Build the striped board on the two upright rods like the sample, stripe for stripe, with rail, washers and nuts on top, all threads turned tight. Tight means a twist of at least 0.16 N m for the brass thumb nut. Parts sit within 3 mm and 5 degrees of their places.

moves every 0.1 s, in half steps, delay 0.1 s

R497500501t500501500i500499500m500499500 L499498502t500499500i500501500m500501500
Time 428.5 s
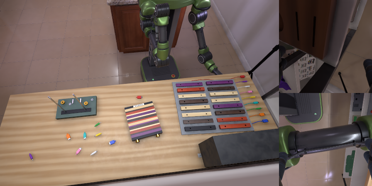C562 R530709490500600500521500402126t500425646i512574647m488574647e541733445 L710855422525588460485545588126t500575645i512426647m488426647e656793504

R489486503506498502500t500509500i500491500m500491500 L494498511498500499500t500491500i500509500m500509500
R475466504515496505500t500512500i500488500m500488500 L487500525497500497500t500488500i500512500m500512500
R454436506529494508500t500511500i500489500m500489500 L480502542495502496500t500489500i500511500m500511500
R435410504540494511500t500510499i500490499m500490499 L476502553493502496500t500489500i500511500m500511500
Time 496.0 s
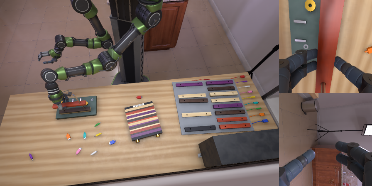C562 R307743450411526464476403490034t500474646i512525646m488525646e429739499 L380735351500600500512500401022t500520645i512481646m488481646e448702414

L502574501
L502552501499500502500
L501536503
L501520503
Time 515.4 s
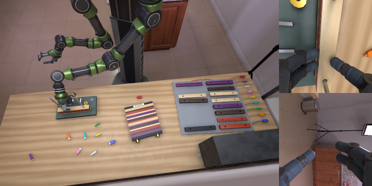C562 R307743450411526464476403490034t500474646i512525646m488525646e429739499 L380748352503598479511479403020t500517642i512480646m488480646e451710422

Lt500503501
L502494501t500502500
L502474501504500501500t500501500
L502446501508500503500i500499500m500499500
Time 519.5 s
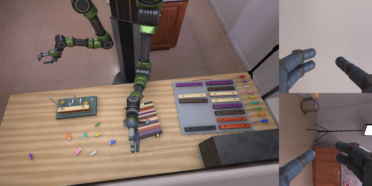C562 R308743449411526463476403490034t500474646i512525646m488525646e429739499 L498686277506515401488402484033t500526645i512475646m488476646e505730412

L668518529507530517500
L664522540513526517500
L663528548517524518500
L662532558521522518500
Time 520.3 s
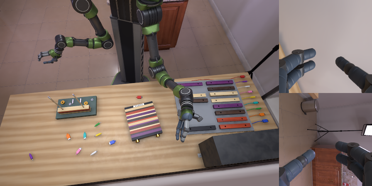C562 R308743449411526464476403490034t500474646i512525646m488525646e429739499 L554697293474531409502405467033t500526645i512475646m488476646e531732419

L649544579532504513500
L646546581535500510500
L643550584535496508500
L641552583538494506500
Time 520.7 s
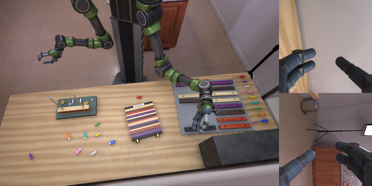C562 R308743449411526464476403490034t500474646i512525646m488525646e429739499 L580705306469546417507414450033t500526645i512475646m488476646e542730421

L638556584539492504500
L636558586542490501500
L633560589543488498500
L628562589546488496500
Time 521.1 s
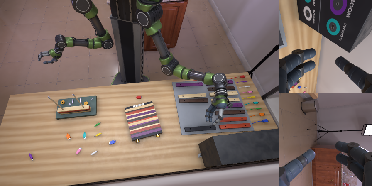C562 R308743449411526464476403490034t500474646i512525646m488525646e429739499 L604716321472563428512428432033t500526645i512475646m488476646e554725423

L626564591546488494500
L623566594547488491500
L620568595551488486500
L617570598554492482500
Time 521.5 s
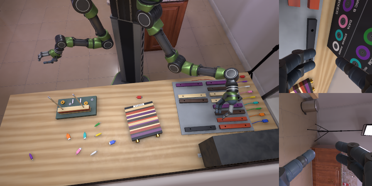C562 R308743449411526464476403490034t500474646i512525646m488525646e429739499 L627728337478582446516449416033t500526645i512475646m488476646e564719424

L612570601559496480500
L604572600561500476500
L595574595561506474500
L571570577553508475500
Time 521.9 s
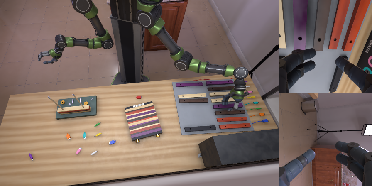C562 R308743449411526464476403490034t500474646i512525646m488525646e429739499 L646742354490597477513479403033t500526645i512475646m488476646e574711424

L549560554538510481500
L524540529523506489500
L510518514511504493500
hold
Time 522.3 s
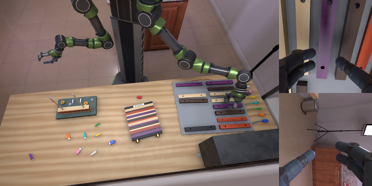C562 R308743449411526464476403490034t500474646i512525646m488525646e429739499 L655752364499600499508499400033t500526645i512475646m488476646e578706422

hold
hold
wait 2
L496498501
hold
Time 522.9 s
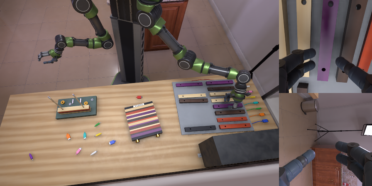C562 R308743449411526464476403490034t500474646i512525646m488525646e429739499 L655752364500600500507500400033t500526645i512475646m488476646e578706422

hold
hold
L497510501
L497522501
L496530501
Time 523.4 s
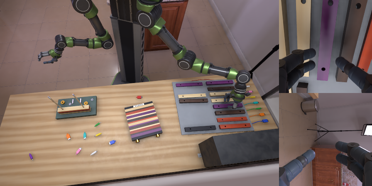C562 R308743449411526464476403490034t500474646i512525646m488525646e429739499 L655753364500600500507500400033t500526645i512475646m488476646e578707422

L497530501
L497528501
L497528501
L497528501
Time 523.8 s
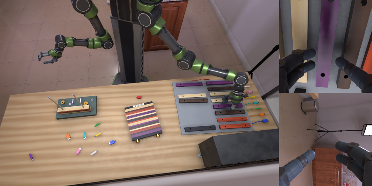C562 R308743449411526464476403490034t500474646i512525646m488525646e429739499 L654758364500600500507500400033t500526645i512475646m488476646e577707422

L499526502
L499516502
hold
hold
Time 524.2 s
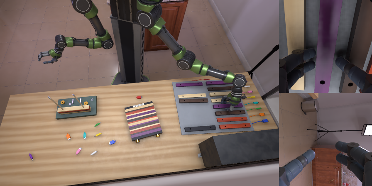C562 R308743449411526464476403490034t500474646i512525646m488525646e429739499 L654763364500600500507500400033t500526645i512475646m488476646e577707422

hold
Lt500496500i500503500m500503500
Li500504500m500504500
Lt500496500
Lt500496500i500504500m500504500
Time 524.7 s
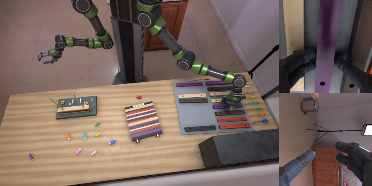C562 R308743449411526464476403490034t500474646i512525646m488525646e429739499 L654763364500600500507500400028t500523645i512478646m488478646e577707422

Lt500501500i500504500m500504500
Lt500497499i500502500m500502500
Lt500489496i500507498m500507498
Lt500480492i500512495m500512495
L499494502t500479491i500515494m500515494
L497468501i500516494m500516494
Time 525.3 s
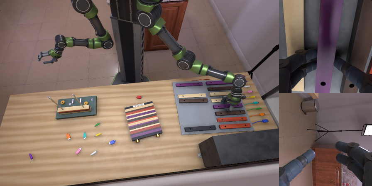C562 R308743449411526464476403490034t500474646i512525646m488525646e429739499 L654763364500600500507500400023t500520644i512480646m488480646e577707422

L495436496493500502500
L477410469465498505500t500481493
L459400440435494510500
L440394415414494511500
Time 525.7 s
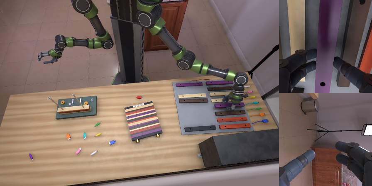C562 R308743449411526464476403490034t500474646i512525646m488525646e429739499 L652753360498599489508489401022t500519644i512480646m488480646e575711424

L433388404409496507500
L428382400411496502500
L424380401415496497500
L420378406422494493500
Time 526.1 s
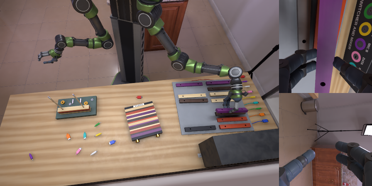C562 R308743450411526464476403490034t500474646i512525646m488525646e429739499 L643736344496584446511447416022t500519644i512480646m488480646e568718428

L417378409427492490500
L412378411434488489500
L405382411439484488500
L397386411445480488500
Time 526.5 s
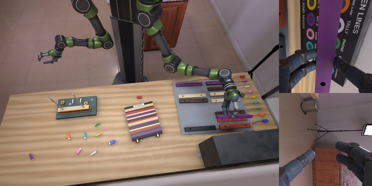C562 R308743449411526464476403490034t500474646i512525646m488525646e429739499 L629715327503554416510416447022t500519644i512480646m488480646e557726428

L391394411451476488500
L380402411458472486500
L372410415467466485500
L360420421475462485500
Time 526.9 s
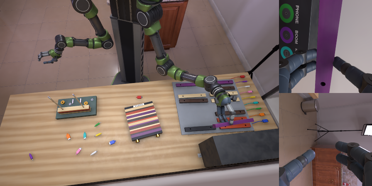C562 R308743449411526464476403490034t500474646i512525646m488525646e429739499 L612696311518526405508404475022t500519644i512480646m488480646e544731425

L348430430481460487500
L338440442489460490500
L332450454497460491500
L327458469504460495500
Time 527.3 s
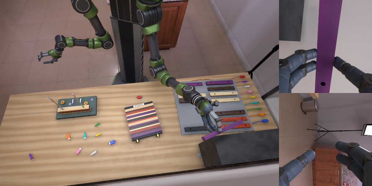C562 R308743449411526464476403490034t500474646i512525646m488525646e429739499 L587683297541512410504401488022t500519644i512480646m488480646e530732419

L324466483509462497500
L322476495513466500500
L321482505516470501500
L322492514519476506500
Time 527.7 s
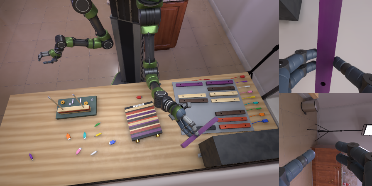C562 R308743449411526464476403490034t500474646i512525646m488525646e429739499 L558678292561515422505401485022t500519644i512480646m488480646e517731413

L322496523520480509500
L324502529523484512500
L326506535525488513500
L329510540528492516500
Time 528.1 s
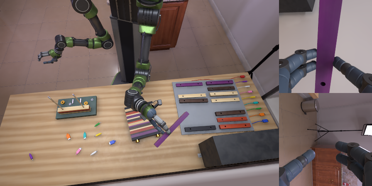C562 R308743449411526464476403490034t500474646i512525646m488525646e429739499 L527677295570526433512404475022t500519644i512480646m488480646e502727407

L330514542530496516500
L333518545532500519500t500482493i500517494m500517494
L334520548533504522500
L335522552535508522500
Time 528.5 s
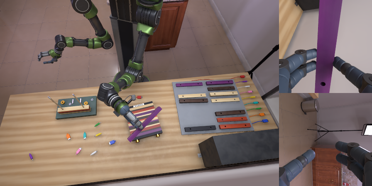C562 R308743449411526464476403490034t500474646i512525646m488525646e429739499 L497680302569543442522411459022t500519644i512480646m488480646e487722405

L335522552537512523500
L338524555539516523500
L339522558540518526500
L341522561542522527500
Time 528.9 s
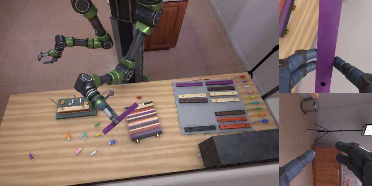C562 R307743449411526464476403490034t500474646i512525646m488525646e429739499 L468685311558563449529425440022t500519644i512480646m488480646e472715404

L342520563542524527500
L343518566543526529500
L346516569544528532500
L347512573548530533500
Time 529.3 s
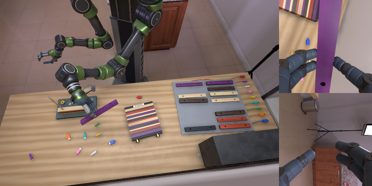C562 R307743449411526464476403490034t500474646i512525646m488525646e429739499 L439690321541582461530447420022t500519644i512480646m488480646e460706405

L350508576549532535500
L356502576549532537500
L365500575547528537500
L390498564538522532500
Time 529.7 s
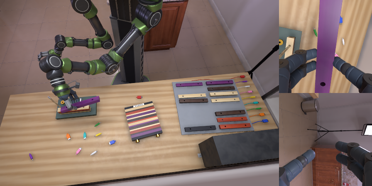C562 R307743450411526464476403490034t500474646i512525646m488525646e429739499 L412692334517597481521478405022t500519644i512480646m488480646e451696405

L418498550528514524500
L454500531516508514500
hold
hold
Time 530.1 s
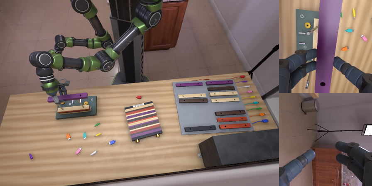C562 R307743450411526464476403490034t500474646i512525646m488525646e429739499 L395692344502600499513499401022t500519644i512480646m488480646e446689404

L504498501501500503500
hold
hold
hold
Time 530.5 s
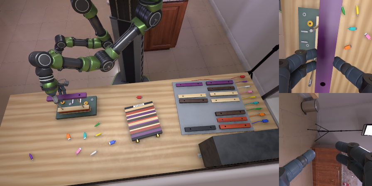C562 R307743449411526464476403490034t500474646i512525646m488525646e429739499 L394692345500600500512500401022t500519644i512480646m488480646e446689404

Lt500483494
hold
L506498500
hold
hold
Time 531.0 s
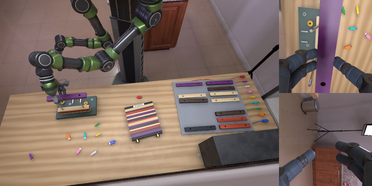C562 R307743450411526464476403490034t500474646i512525646m488525646e429739499 L394692344500600500512500401022t500520645i512480646m488480646e446689404

L506498502
hold
hold
hold
L481502513498500499500
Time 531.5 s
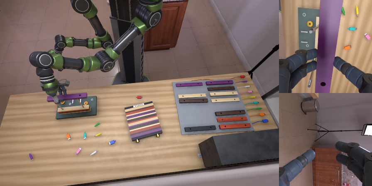C562 R307743450411526464476403490034t500474646i512525646m488525646e429739499 L395693344500600500512500401022t500520645i512480646m488481646e446689404

L459506522
L436508533497502497500
L431510536
L441514531
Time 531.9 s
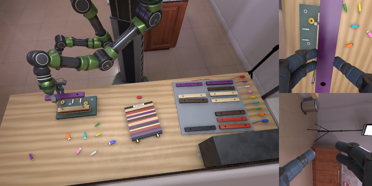C562 R307743449411526464476403490034t500474646i512525646m488525646e429739499 L389694347501600499512499401022t500520645i512480646m488481646e444687406

L461520521
L482522511
L496524505
L501526503
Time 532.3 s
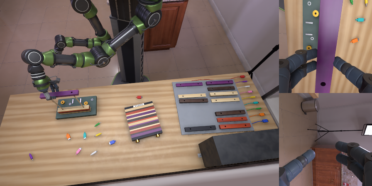C562 R307743450411526464476403490034t500474646i512525646m488525646e429739499 L380697351502600499512498401022t500520645i512480646m488481646e440685410

L503528503
L503528503
L503526503
L504516501
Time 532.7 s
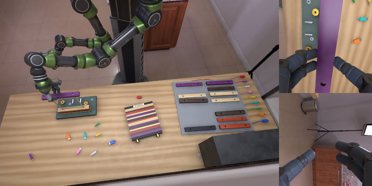C562 R307743449411526464476403490034t500474646i512525646m488525646e429739499 L380702351502600499512499401022t500520645i512481646m488481646e441688410

hold
hold
hold
L502510501502500501500
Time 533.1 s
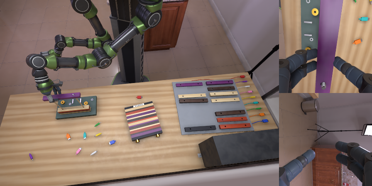C562 R307743449411526464476403490034t500474646i512525646m488525646e429739499 L380704351502600499512499401022t500520645i512481646m488481646e442689411

L503526499506500500500
L503552499
L502574501
L504596501
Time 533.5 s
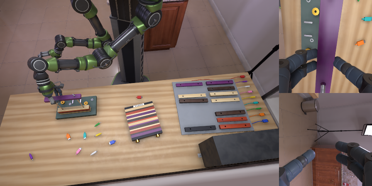C562 R307743450411526464476403490034t500474646i512525646m488525646e429739499 L380710351502600501512501401022t500520645i512481646m488481646e442690410

L504608501
L504616501
L504614501
L503600503
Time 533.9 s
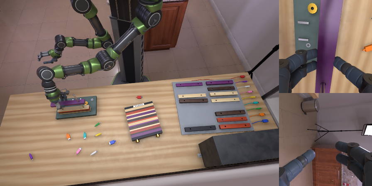C562 R307743450411526464476403490034t500474646i512525646m488525646e429739499 L380729351502600502512502401022t500520645i512481646m488481646e446697412

L503580503
L503558503
L504538501
L504522501
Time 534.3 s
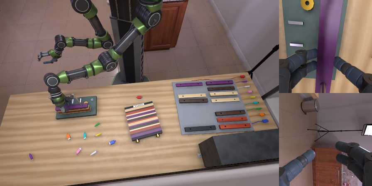C562 R307743449411526464476403490034t500474646i512525646m488525646e429739499 L380743351502600502512501401022t500520645i512481646m488481646e448702414

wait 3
L502500501t500491497i500509497m500509497
Lt500499500i500501500m500501500
Lt500502500i500499500m500499500
Lt500503500i500497500m500497500
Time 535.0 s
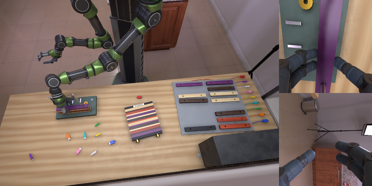C562 R307743450411526464476403490034t500474646i512525646m488525646e429739499 L380745351502600502512501401025t500522645i512479646m488479646e449702414

Lt500503500i500497500m500497500
hold
Li500498500m500498500
Lt500501500
L503480503t500502500i500499500m500499500
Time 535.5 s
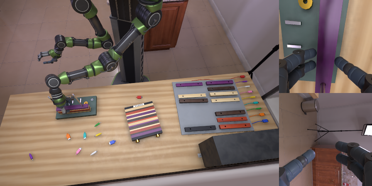C562 R307743449411526464476403490034t500474646i512525646m488525646e429739499 L380745351502600502512501401031t500524645i512476646m488476646e449702414

L504450501i500499500m500499500
L502408501499500502500
L502368501
L501340503497500501500
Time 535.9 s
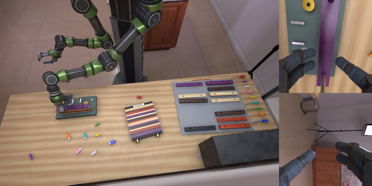C562 R307743449411526464476403490034t500474646i512525646m488525646e429739499 L380733351501600501512501401034t500526645i512475646m488475646e447700413

L503324503
L512340489489498501500
L530376461475496500500
L554428427456494500500
